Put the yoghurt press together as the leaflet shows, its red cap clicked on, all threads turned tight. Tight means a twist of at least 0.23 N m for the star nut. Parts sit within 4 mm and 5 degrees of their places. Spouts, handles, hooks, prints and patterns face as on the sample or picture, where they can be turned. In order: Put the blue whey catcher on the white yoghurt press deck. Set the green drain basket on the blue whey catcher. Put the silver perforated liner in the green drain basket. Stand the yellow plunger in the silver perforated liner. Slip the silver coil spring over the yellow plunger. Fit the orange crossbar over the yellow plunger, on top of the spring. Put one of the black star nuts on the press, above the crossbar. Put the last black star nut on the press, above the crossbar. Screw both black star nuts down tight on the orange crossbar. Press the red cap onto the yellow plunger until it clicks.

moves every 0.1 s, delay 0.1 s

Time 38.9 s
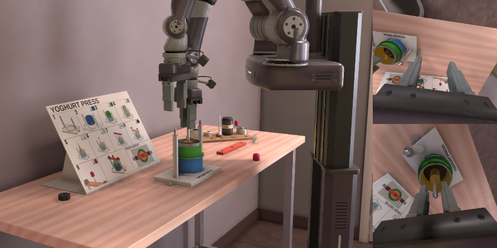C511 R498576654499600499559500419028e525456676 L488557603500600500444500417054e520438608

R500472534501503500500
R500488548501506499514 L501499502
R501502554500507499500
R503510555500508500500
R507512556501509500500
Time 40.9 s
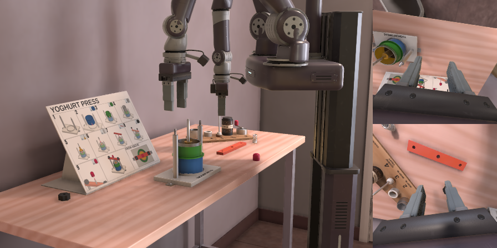C511 R537588752500600499491499400042e543463751 L488557604500600500444500417054e520437608

R545510532501509500500e545512514 Le501501501
R546510529501508499500
R548509527501508499500
R544512522501506499500
R535517517501504499500
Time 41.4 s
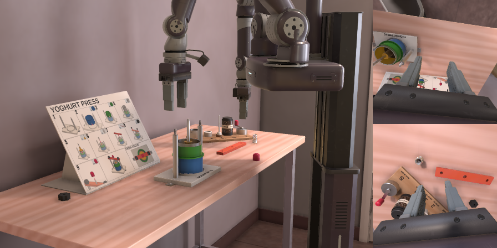C511 R561595768499600499475499403042e565470762 L488557604500600500444500417054e520438608

R523519510
R511517505500501499500
R503512502
hold
hold
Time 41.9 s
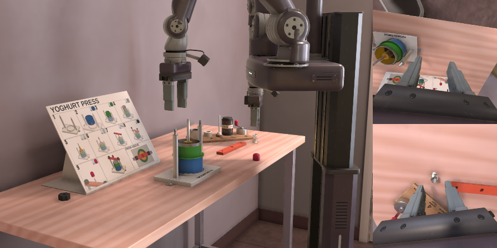C511 R569603772500600499472499404042e570478764 L488557604500600500444500417054e520438609

R501499499
hold
hold
hold
hold
R500500498
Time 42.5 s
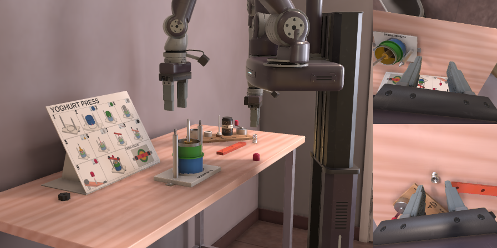C511 R570603772500600500472500404042e570478764 L488557604500600500444500417054e520438609

hold
R500499499
hold
hold
R502509498501500500500
R504520498
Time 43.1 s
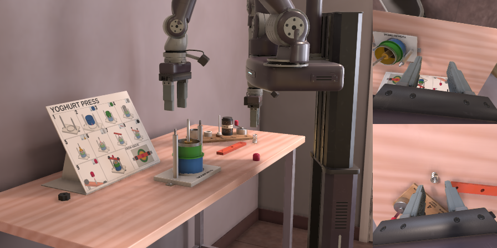C511 R569605772500600500472500404042e570479763 L488557604500600500444500417054e520438609

R503526499
R501527500
R501522500
R501515500
R500506499
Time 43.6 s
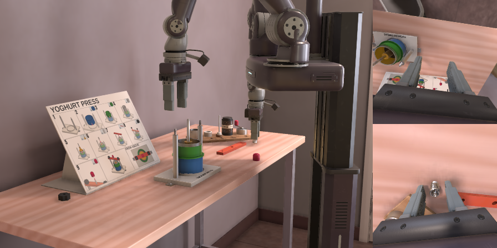C511 R570618772500600500472500404042e571492763 L488557604500600500444500417054e520438609

R500500499
hold
hold
R501500500500500500460
R501500500500500500460
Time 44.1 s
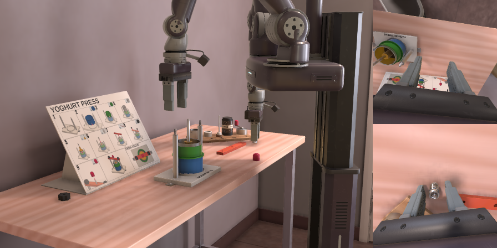C511 R570619772500600500472500404041e571493762 L488557604500600500444500417054e520438609

R500499500500500500473
hold
R500497499
R500488498
R496477497
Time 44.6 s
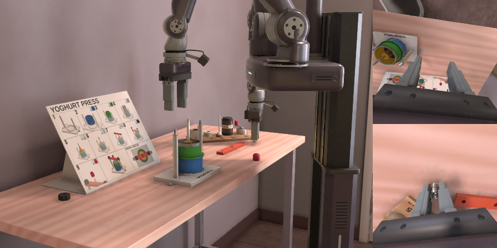C511 R570617772500600500472501404019e571491762 L488557604500600500444500417054e520438609

R481474490500498500500
R465476483500496500500
R457479478500494501500
R454482474499493501500
R456483472499492501500
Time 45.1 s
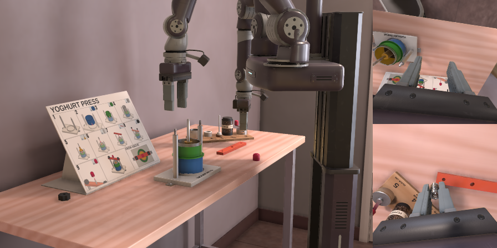C511 R551604763501600501480501402019e556479752 L488557604500600500444500417054e520438609

R458483470499492501500
R459484468499491501500
R460484466499490501500
R463483464499489501500
R464483462499489501500
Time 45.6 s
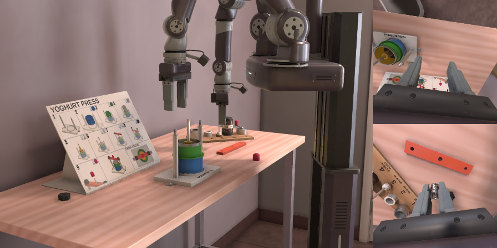C511 R530595748501600501496501400019e541471741 L488557604500600500444500417054e520438609

R467484461499489501500
R469484459499488501500
R472484457499488500500e461483472 Le499500500
R475485455499488500500e462483469 Le499500500
R478485454500488500500e465484465 Le500500500
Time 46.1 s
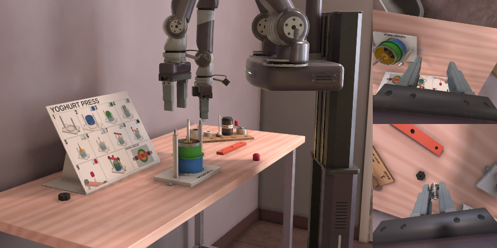C511 R510585722500600500520500402019e522459721 L488557604500600500444500417054e520437609

R480484453500488500500e468484463 Le501500500
R482484452500488500500e473483459 Le501500500
R485484451500489500500
R488483450500489501500
R490482448500490501500
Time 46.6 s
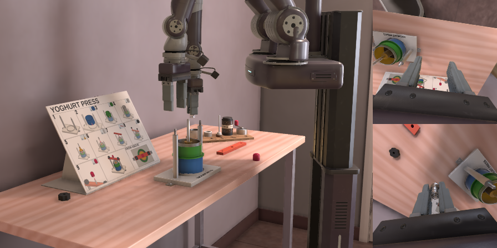C511 R500576696500600501540501409019e515451699 L488557604500600500444500417054e520438609

R492483448499491500500
R494483447499491499500
R496482447499491499500
R497484450499493500500
R500489454499494500500
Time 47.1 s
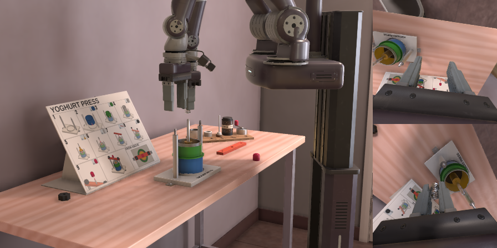C511 R497566668500600501554501416019e522446682 L488557604500600500444500417054e520438609

R502495461499495500500
R502499471499497500500
R502500481499498500500
R501500491
hold
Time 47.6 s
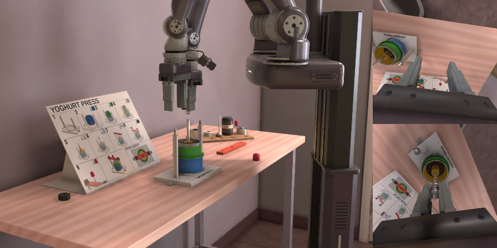C511 R498565654500600501559500419019e525448675 L488557603500600500444500417054e520438609

hold
hold
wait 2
R502499501
R502499502
hold
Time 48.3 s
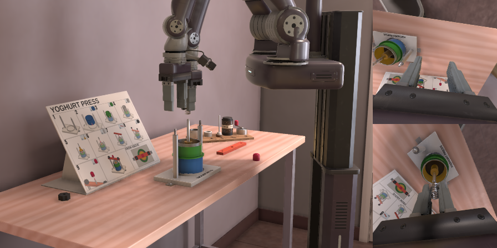C511 R498565654500600500559500419019e525448675 L488557604500600500444500417054e520438609

hold
hold
R501505502
R501510502
R501510502
R501509501
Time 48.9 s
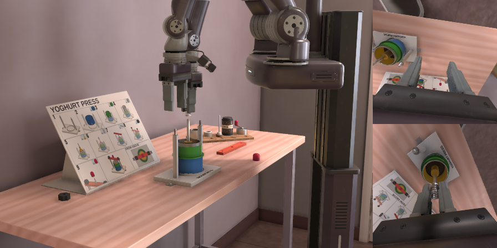C511 R498568654500600500559500419019e523451674 L488557604500600500444500417054e520438609

R501512501
R501517501499499501500
R501523501
R502527501
R501527501
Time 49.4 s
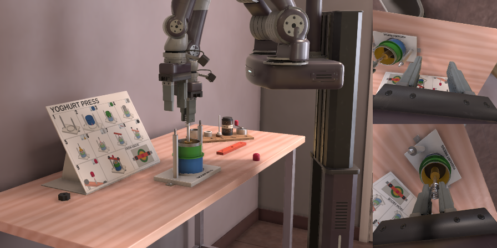C511 R498577654500600500560500420019e520456672 L488557604500600500444500417054e520438609

R501523501
R501516501
R502511501
hold
R501500501
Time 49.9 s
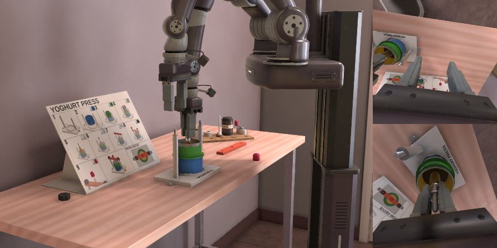C511 R498589654500600500560500420019e516466669 L488557604500600500444500417054e520438609

hold
hold
R501500501500500500519
hold
hold
hold
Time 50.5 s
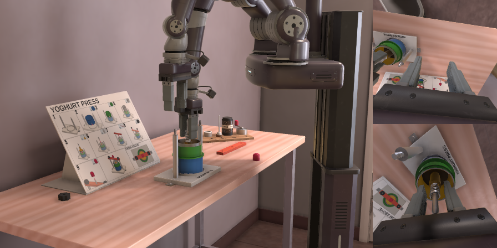C511 R498589654500600500560500420038e516467669 L488557604500600500444500417054e520438609

R501493501
R501482501
R501470501
R501458501
R501455508500499500500
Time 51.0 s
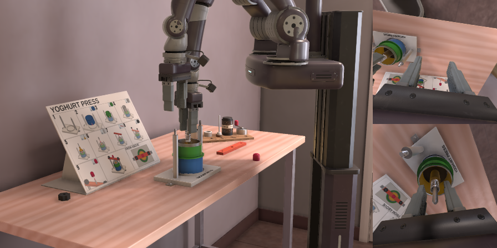C511 R498579654499600499560500420038e520456672 L488557603500600500444500417054e520438609

R500461522500496499500
R499476536501492499513
R498493547501489500500
R499505551501487500500
R499509552501485500500
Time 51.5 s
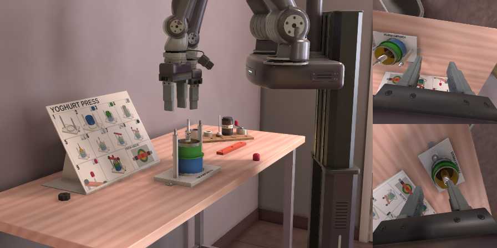C511 R497566668500600499568500427051e522446683 L488557604500600500444500417054e520438609

R499511553501483500500
R499511553501482500500
R500511553501482500500
R499511553501482500500
R499511553501482500500
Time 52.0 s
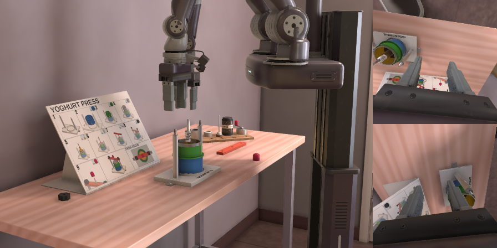C511 R496572699500600499589500455051e514449705 L488557604500600500444500417054e520438609

R499511553501483500500
R499511553501484501500
R499510551501485501500
R500509547501487500500
R500508540501490500500
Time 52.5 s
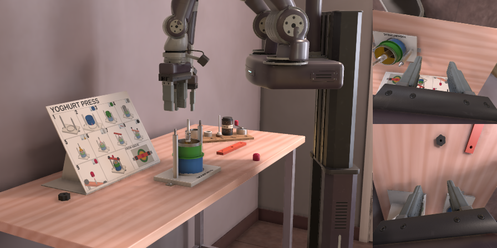C511 R494578727500600499599500483051e512455726 L488557604500600500444500417054e520438608

R500507531501493500500
R500505523501495500500
R500502514
R501500506
hold
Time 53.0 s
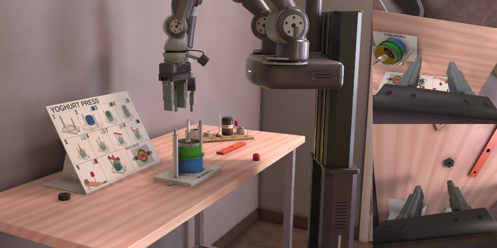C511 R494581740500600500600500493051e512458734 L488557604500600500444500417054e520438609

hold
hold
hold
R501499499
hold
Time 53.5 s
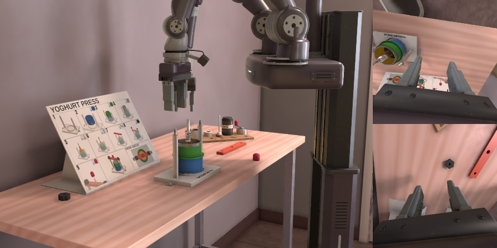C511 R494581740500600500600500493051e512458733 L488557604500600500444500417054e520438609

hold
hold
B500506494
B500516485
R501499497 B500528474
B501539465
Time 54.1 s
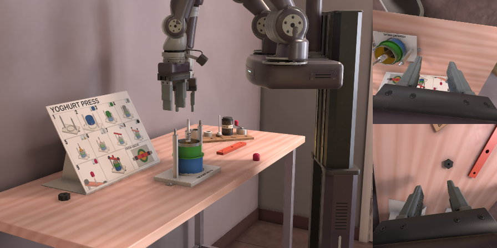C511 R495582740500600500600500491051e513458732 L487557604500600499442499418054e519438607

B501547456
B502555449
B502559445
B503563441
B503564440
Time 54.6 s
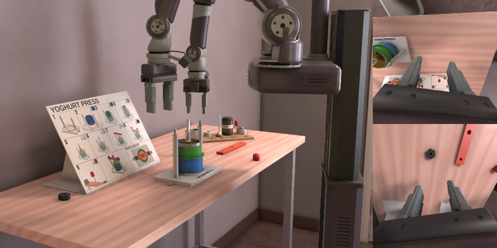C511 R509581724500600500596500472051e526458712 L474557593500600500427500431054e504438589

B503564440
B502562442
B502556447
B502549454
B501540462
